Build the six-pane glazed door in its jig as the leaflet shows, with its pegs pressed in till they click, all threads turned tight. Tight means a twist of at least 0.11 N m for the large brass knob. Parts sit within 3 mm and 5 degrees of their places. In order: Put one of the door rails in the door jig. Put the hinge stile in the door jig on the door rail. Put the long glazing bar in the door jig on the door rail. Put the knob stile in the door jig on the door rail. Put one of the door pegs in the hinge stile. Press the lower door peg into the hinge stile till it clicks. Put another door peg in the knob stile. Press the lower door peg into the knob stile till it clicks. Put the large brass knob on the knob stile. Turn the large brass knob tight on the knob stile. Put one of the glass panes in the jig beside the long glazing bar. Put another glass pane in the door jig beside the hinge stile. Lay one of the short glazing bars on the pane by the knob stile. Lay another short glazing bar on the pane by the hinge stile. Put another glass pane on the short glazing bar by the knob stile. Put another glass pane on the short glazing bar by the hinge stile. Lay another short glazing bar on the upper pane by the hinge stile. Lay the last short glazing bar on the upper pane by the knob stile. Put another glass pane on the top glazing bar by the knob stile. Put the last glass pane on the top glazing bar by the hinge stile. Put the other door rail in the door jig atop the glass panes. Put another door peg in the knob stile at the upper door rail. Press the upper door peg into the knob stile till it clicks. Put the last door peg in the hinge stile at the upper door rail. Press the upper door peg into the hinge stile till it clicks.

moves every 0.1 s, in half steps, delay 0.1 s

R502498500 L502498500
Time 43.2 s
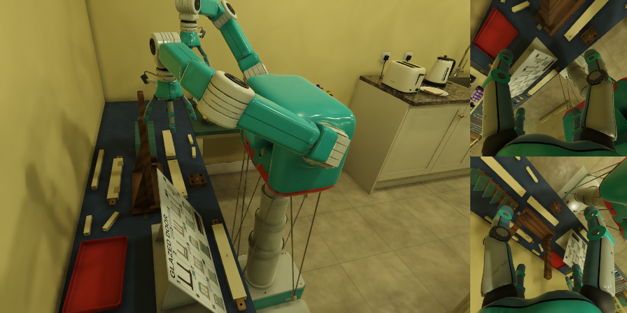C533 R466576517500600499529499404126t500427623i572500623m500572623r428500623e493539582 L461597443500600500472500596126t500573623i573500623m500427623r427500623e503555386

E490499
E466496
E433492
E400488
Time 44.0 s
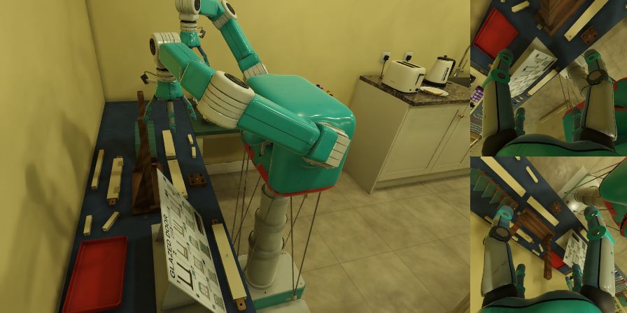C533 R466577517500600499529499404126t500427623i572500623m500572623r428500623e493539582 L461597443500600500472500596126t500573623i573500623m500427623r427500623e503555386

E435492
hold
hold
hold
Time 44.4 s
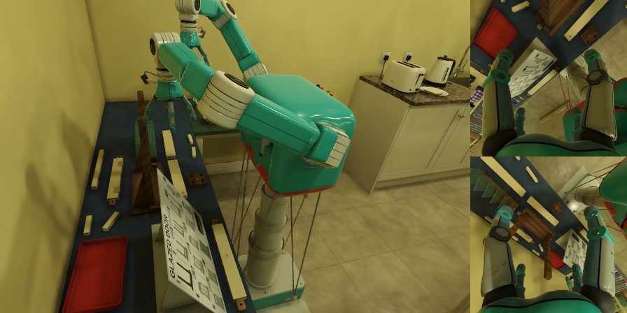C533 R466576517500600499529499404126t500427623i572500623m500572623r428500623e493539582 L461597443500600500472500596126t500573623i573500623m500427623r427500623e503555386

hold
hold
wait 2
R503490500e482510503 L503490500e497498500
R503474500e462514504 L503474500e494490499
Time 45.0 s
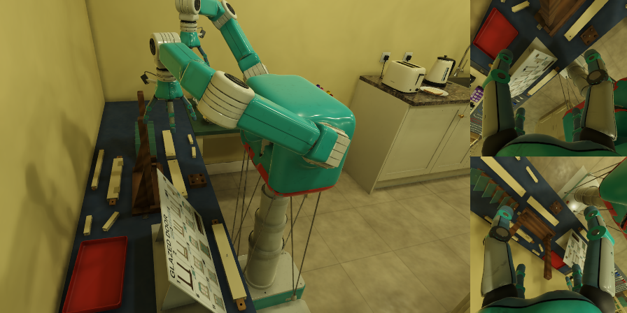C533 R466576517500600499529499404126t500427623i572500623m500572623r428500623e492540582 L461596443500600500472500596126t500573623i573500623m500427623r427500623e503555386

R502460499e456508502 L501458502e494478499
R502450499e458500498 L501448502e496470501
R503446500e461496495 L503446500e497466502
R503450500e468490495 L503452500e497466502
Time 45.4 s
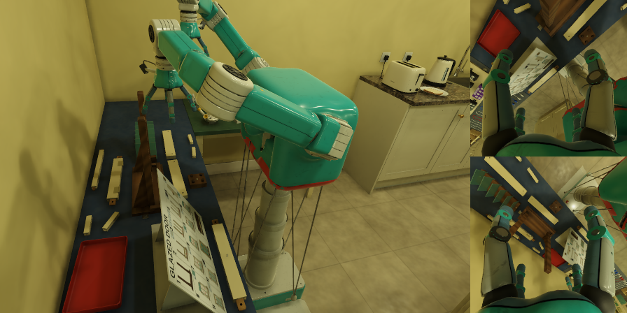C533 R466566517500600499529499404126t500427623i572500623m500572623r428500623e483540582 L461586443500600500472500596126t500573623i573500623m500427623r427500623e502549386

R502454499e469490493 L501456502e496468501
R502460499e469492493 L501462502e496470501
R502470499e471498495 L500470500e495474496
Re476510496 Le495490496
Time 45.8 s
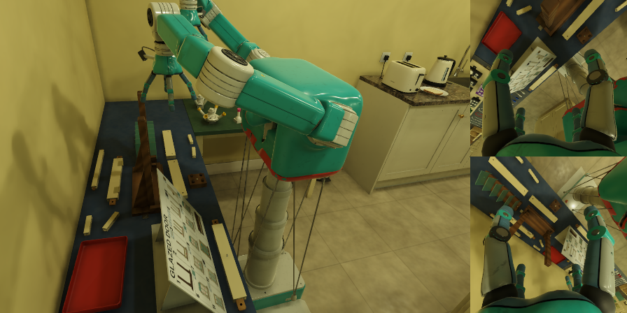C533 R466558517500600500529500404126t500427623i572500623m500572623r428500623e476538580 L461578443500600500472500596126t500573623i573500623m500427623r427500623e501543386

R503496500499500498500 L503496500
R501498502
hold
hold
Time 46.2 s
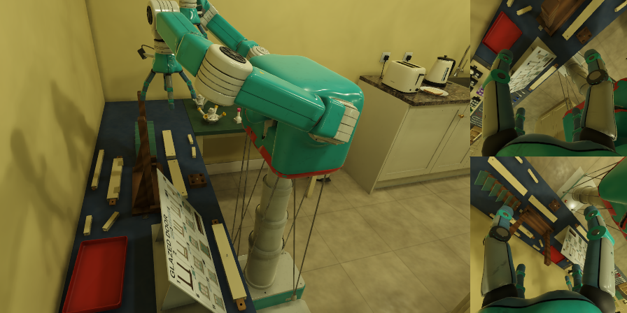C533 R466558517501600499529499404126t500427623i572500623m500572623r428500623e475540580 L461578443500600500472500596126t500573623i573500623m500427623r427500623e501543386

hold
B500500504
B500500510
B500500519
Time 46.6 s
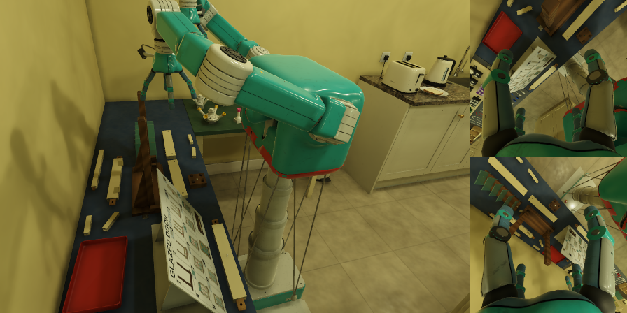C533 R465558517501600499529499404126t500427623i572500623m500572623r428500623e475540580 L461578443500600500472500596126t500573623i573500623m500427623r427500623e501543386

B500501527
R504496499 L504496499 B500501533
B500503538
R499498498 B500504544
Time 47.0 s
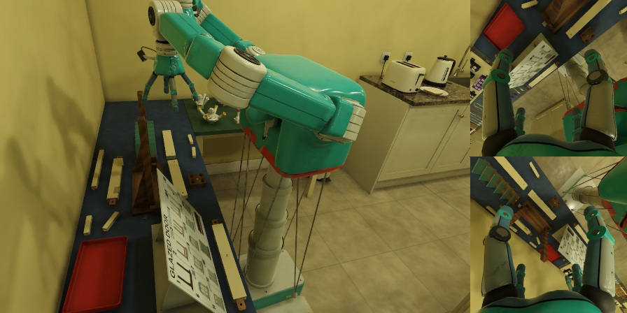C533 R462558510501600499537499407126t500427623i572500623m500572623r428500623e467539574 L464578436500600500464500593126t500573623i573500623m500427623r427500623e507543382

B500505551
B500506556
B500508560
R502498499 L502498499 B500510564
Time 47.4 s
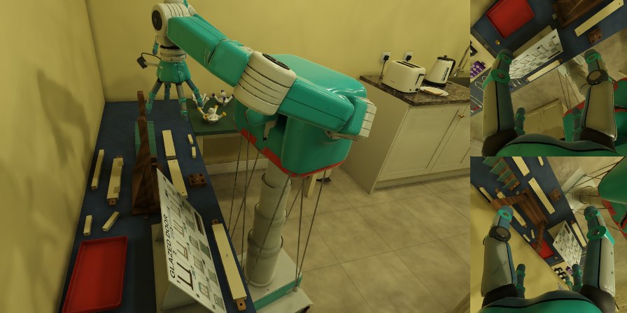C533 R456558493501600499553499415126t500427623i572500623m500572623r428500623e448539556 L471578421500600500448500586126t500573623i573500623m500427623r427500623e524543376

B500512569
B501514574
L502496499 B502517577
B502519579
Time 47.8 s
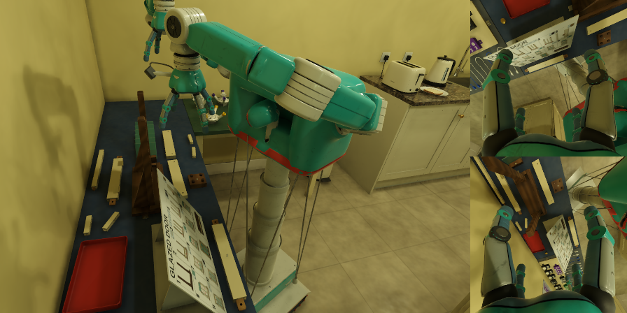C533 R454558475501600499568499426126t500427623i572500623m500572623r428500623e436539539 L482578407500600500433500574126t500573623i573500623m500427623r427500623e540543373

B503521580
B504523581
R502498498 L502498498 B504526576
B504528574
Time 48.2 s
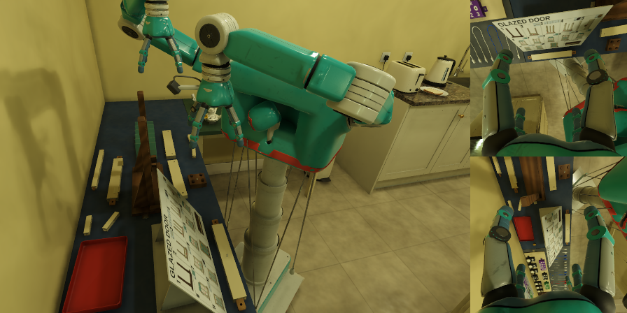C533 R455558449501600500584499446126t500427623i572500623m500572623r428500623e422539507 L500578390500600500416500555126t500573623i573500623m500427623r427500623e564543372

B503531573
B503534570
B502536568
B502539566
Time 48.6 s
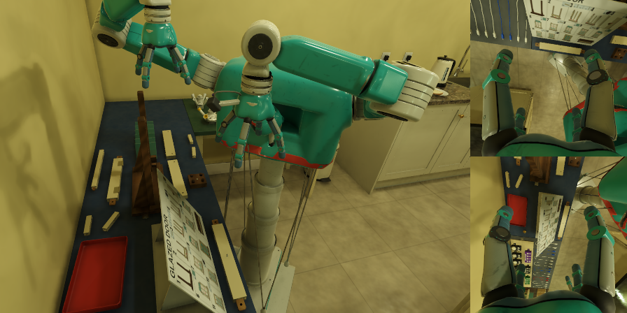C533 R463558421501600500596499472126t500427623i572500623m500572623r428500623e415539462 L523578377500600500404500529126t500573623i573500623m500427623r427500623e593543379

B502541560
B502544556
B501546549
B501549545
